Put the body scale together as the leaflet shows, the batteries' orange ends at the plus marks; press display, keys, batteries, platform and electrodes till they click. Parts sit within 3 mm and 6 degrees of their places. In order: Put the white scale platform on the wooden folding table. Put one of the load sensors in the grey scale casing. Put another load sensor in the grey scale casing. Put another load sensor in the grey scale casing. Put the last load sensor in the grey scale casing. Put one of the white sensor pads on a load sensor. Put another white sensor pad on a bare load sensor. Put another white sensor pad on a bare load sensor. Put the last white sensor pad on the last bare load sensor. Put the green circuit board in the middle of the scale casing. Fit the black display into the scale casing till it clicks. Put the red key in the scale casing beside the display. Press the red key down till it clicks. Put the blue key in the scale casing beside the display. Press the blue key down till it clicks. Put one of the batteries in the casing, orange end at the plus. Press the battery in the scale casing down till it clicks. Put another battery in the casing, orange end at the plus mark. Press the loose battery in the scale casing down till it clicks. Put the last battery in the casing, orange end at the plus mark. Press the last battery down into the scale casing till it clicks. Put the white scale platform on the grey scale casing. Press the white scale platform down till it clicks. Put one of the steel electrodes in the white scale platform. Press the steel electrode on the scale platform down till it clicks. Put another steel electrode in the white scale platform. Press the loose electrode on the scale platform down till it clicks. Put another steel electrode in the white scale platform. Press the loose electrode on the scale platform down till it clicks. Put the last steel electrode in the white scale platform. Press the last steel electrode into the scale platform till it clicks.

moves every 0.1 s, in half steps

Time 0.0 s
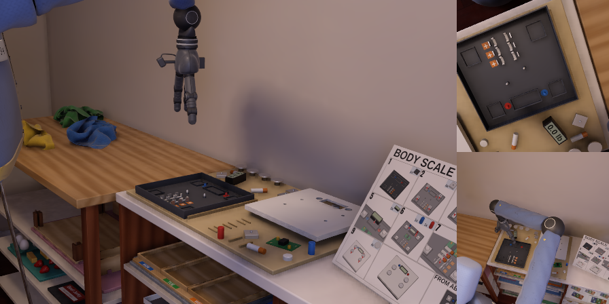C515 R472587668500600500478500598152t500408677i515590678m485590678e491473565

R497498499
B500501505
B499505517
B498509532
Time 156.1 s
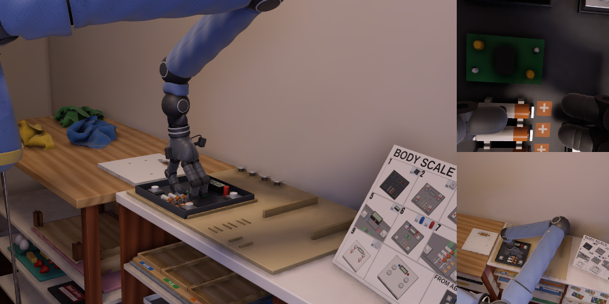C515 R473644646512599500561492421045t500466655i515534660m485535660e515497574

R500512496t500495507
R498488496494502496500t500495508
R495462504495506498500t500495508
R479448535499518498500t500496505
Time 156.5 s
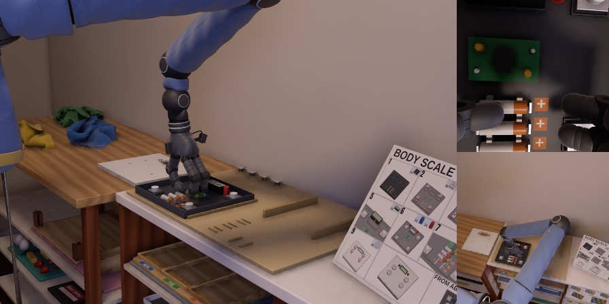C515 R473639646512599498558492419050t500461663i515534660m485535660e515495574

R462446563502534499500t500501498
R447464584504546500500t500503496e472500570
R446486593505550502500e468512576
R445498596506550504500t500501498
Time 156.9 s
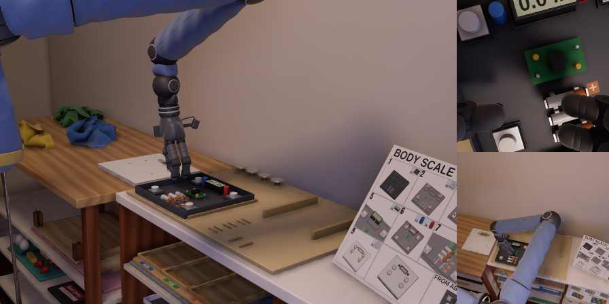C515 R464633662511599498532494405048t500464660i515534660m485535660e509493588

R446498595506552504500
R448496594506552504500
R445498596506552504500
R444498594506552504500
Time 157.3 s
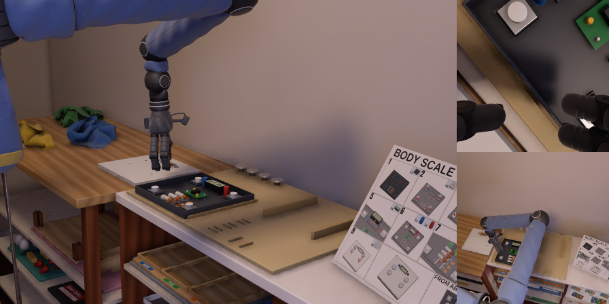C515 R452633685507600498489499401048t500464659i515534660m485535660e501500603

R444498594506552504500e454526569
R445498596505552502500e440494578
R445498596504552503500e438502577
R446498595504552505500e445520565
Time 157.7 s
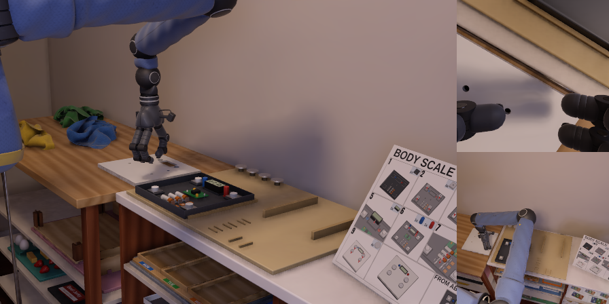C515 R441633705503600498452500412048t500464659i515534660m485535660e489502620

R446498595504552505500e447534559
R447498593504550503500
R449500587504548503500
R464510562503534501500
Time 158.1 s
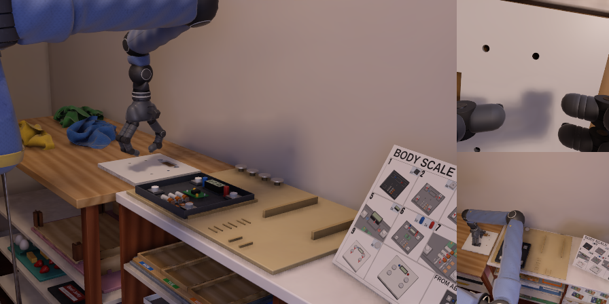C515 R432633723501600499426500433048t500464659i515534660m485535660e477509633

R477520536503518501500
R491514513503508501500
hold
R501498497502500499500
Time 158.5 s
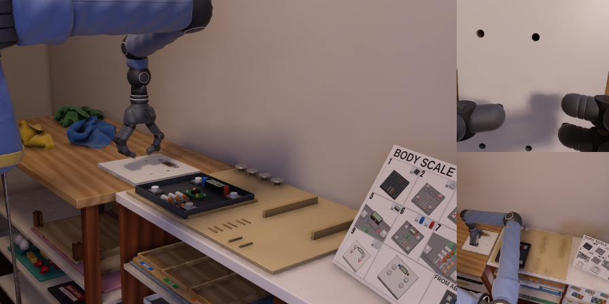C515 R429636727500600500420500440048t500464659i515534660m485535660e473513636

hold
hold
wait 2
R499498498
hold
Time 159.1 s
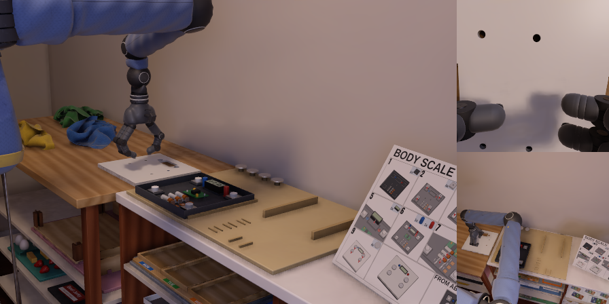C515 R429636727500600500421500439048t500464659i515534660m485535660e474513636

hold
hold
Rt500496502i500504502m500504502
Rt500478510i500523511m500523510
Rt500448510i500554511m500554511
